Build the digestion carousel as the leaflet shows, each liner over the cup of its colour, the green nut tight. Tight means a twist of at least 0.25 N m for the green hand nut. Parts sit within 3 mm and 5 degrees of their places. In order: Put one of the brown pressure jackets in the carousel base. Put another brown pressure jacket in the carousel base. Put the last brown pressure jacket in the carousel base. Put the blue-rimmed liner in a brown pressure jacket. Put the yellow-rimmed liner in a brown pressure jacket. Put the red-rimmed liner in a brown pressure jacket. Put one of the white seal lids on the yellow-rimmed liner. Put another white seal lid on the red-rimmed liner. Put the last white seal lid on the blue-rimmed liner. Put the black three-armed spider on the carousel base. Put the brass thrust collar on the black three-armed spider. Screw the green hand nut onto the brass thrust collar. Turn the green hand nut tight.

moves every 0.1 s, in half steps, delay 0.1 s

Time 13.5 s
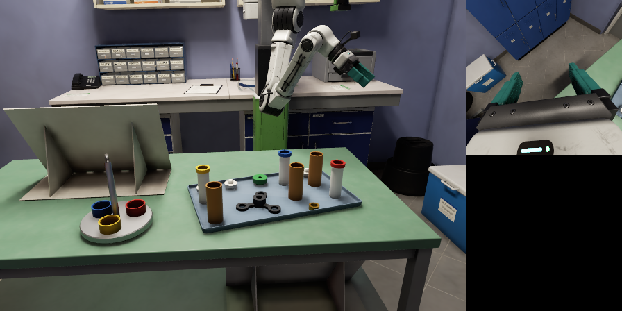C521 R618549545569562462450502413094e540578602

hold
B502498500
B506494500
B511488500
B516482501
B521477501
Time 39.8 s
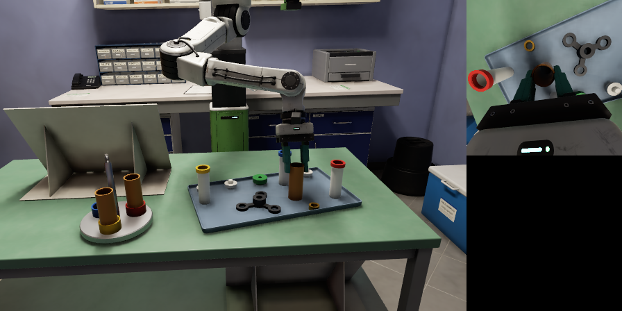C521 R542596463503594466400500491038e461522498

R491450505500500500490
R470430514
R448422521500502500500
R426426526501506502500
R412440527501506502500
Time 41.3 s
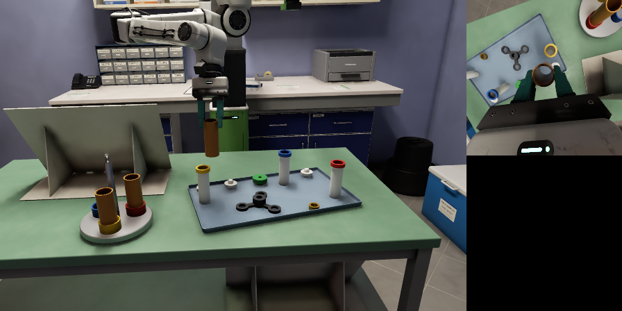C521 R481564471499594466400500504038e415500539

R390488478498508501500
R389488474500508500500
R391490469500506500500
R394492464498506501500
R396494460498508501500
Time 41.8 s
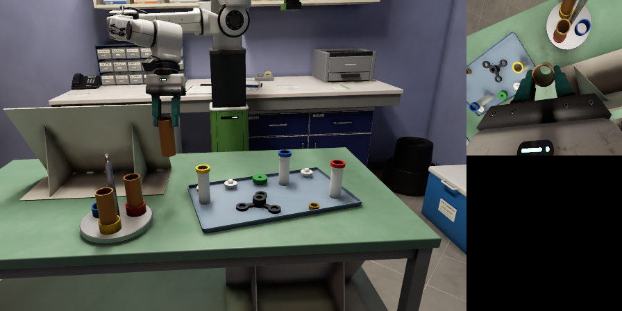C521 R452561464497594466401500510038e410498554

R397496454500508500500
R402502448500506500500
R407512444498506501500
R414530441498506501500
R427548441498506501500
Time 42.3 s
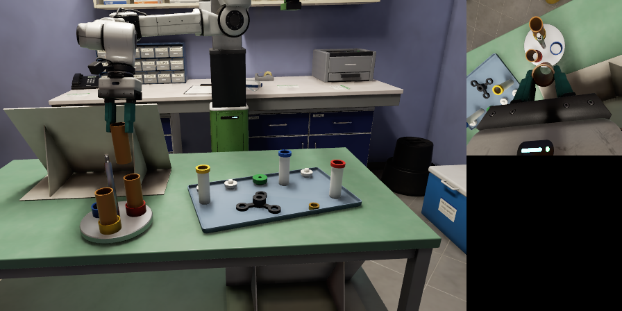C521 R423563450495594466401501517038e411502550

R448570452498506501500
R468586467
R486578483500502503500
R497558493
R503530497500502500500
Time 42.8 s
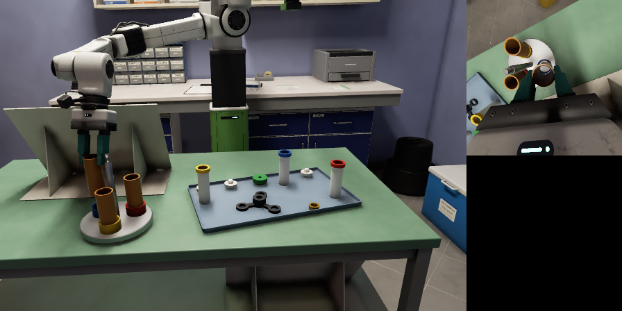C521 R412580441493594467402500520038e415511542

hold
R501500502500500500500
hold
hold
R504502499
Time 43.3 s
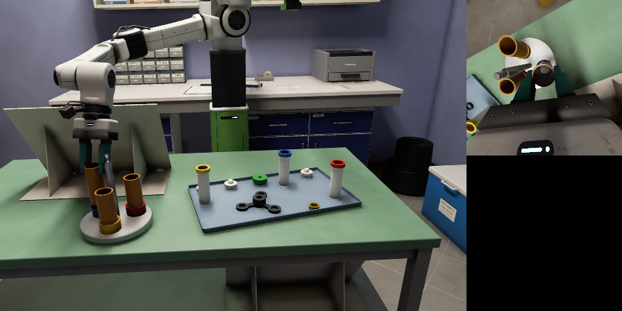C521 R412584441493594467402500521038e416513542

R507504497
R507508497
R504508499
R501510502
R501510502
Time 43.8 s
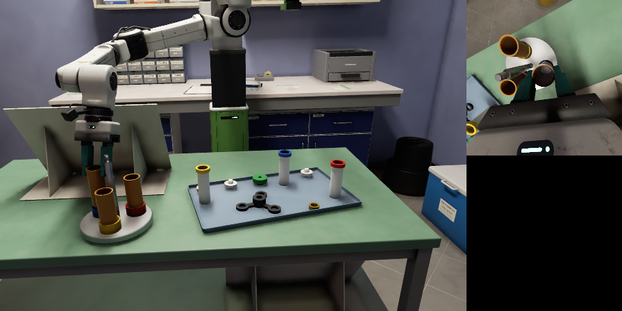C521 R414585440493594467402500521038e417514541

R500512500
R500512500
R500510500
R500510500
R500510500
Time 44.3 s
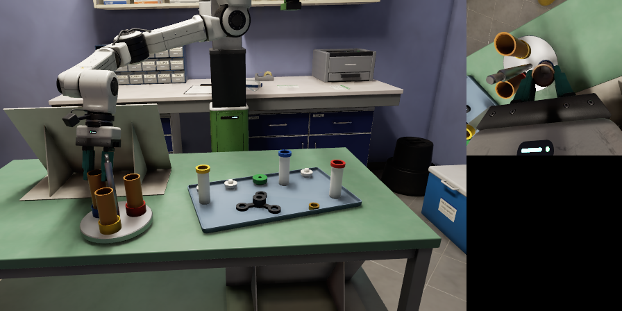C521 R414589440493594467402500521038e417516541

R501510502
R501510502
R500510500
R500508500
hold
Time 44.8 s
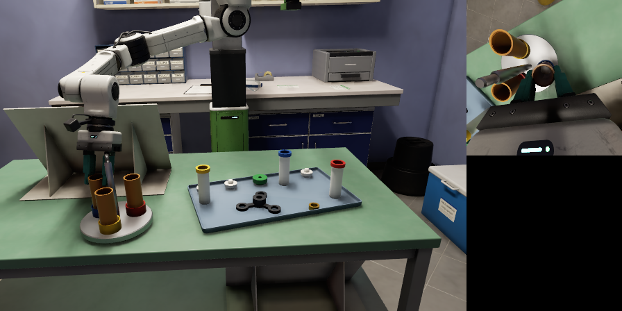C521 R414592440493594467402500521038e418518540

hold
R500500500500500500510
hold
hold
hold
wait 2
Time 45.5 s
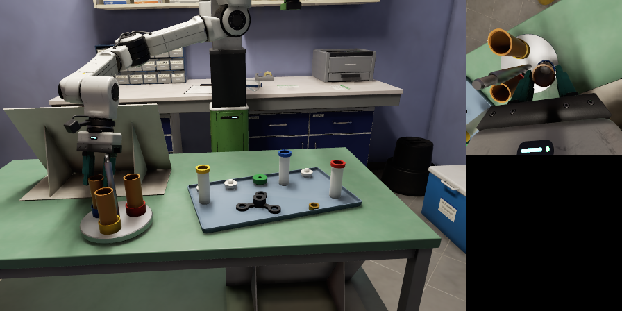C521 R414592440493594467402500521048e418518540

R500496500
R500480500
R500460500500500500509
R500440503
R503428507
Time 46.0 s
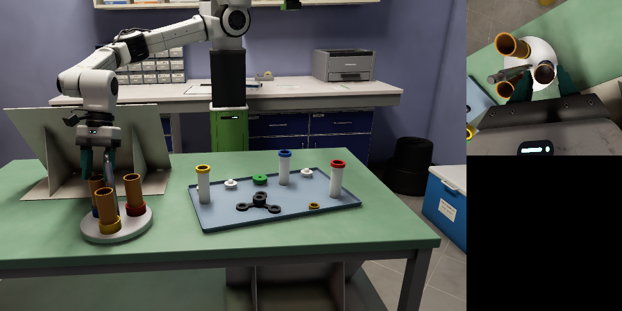C521 R414586440493594467402500521048e417515541

R515418522500498500500
R529414536500494500500e479460537
R551426551502492499500e478464549
R570448559502492499500
R586470559502492499500
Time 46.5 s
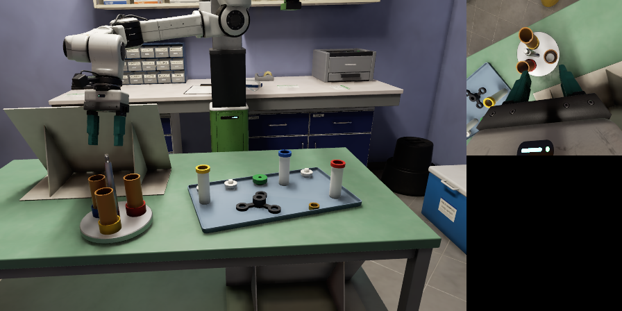C521 R422566449494594466401500517057e412505549

R595482555502492499500
R600492551502492499500
R603496546502492499500
R604500540502492499500
R606502536502492499500
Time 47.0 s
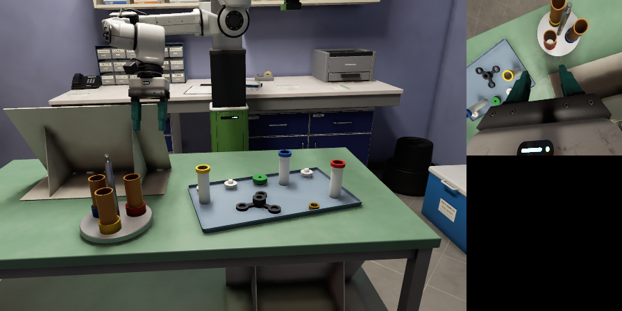C521 R447563462497594466400500510057e410499555

R606504533502492499500
R609506531500492500500
R609506528500492500500
R608506526502492499500
R607508522502492499500
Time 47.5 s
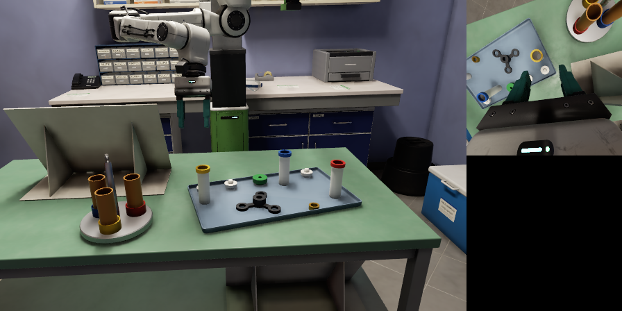C521 R475564470499594466400500503057e413499545

R609510521501492502500
R609512521500492500500
R609514521502492499500
R609516521502492499500
R607518519500492500500
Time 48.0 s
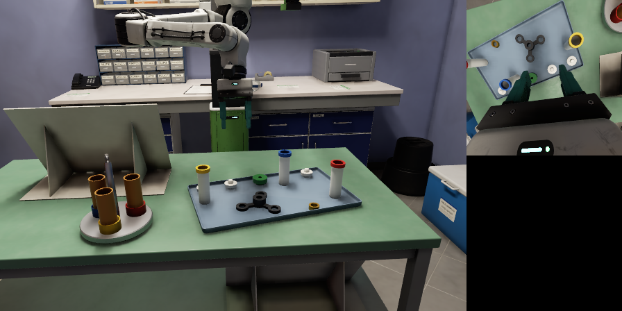C521 R504567476502594467400500495057e424501525

R606522520500492500500
R603528520500494500500
R597538522500494500500
R586544524500494500500
R559544519
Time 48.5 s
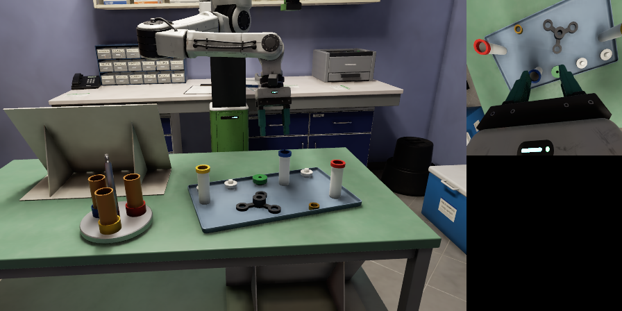C521 R533577482503595468401500489057e449511502

R532540515
R512524508
hold
hold
R500516500
